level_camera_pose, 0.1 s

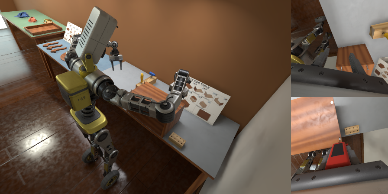R 262 665 728, 2 100 1, 77 -1 -64, 42. L -188 739 1188, 13 94 -32, 93 0 36, 60. Base. Camera 1780, 6 66 75, 100 -9 0
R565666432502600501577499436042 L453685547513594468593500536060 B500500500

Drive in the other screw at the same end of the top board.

R566669432501600501576500434032
